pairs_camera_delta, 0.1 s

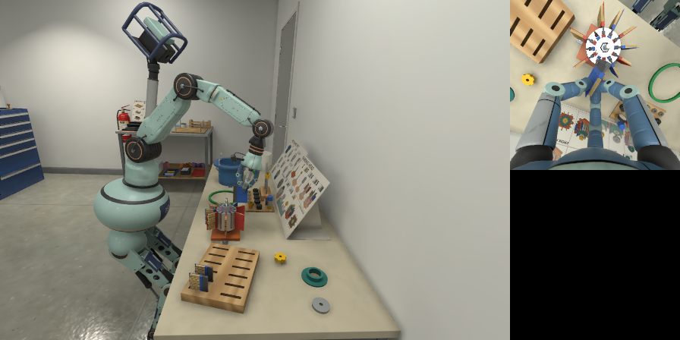R -45 71 1005, -31 92 24, -4 -27 96, 2, tips 0 -13 145, 5 5 144, -7 5 143. Base. Camera 612, 5 -94 -33

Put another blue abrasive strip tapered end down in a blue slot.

position x=-1 y=+17 z=+10 rotation rx=+1.2 ry=-2.5 rz=-0.4 grip=-2 thumb thumb_x=+0 thumb_y=+14 thumb_z=-8 index index_x=-15 index_y=-11 index_z=-11 middle middle_x=+13 middle_y=-9 middle_z=-9 | base forward=+0 left=+0 turn_left=+0.0
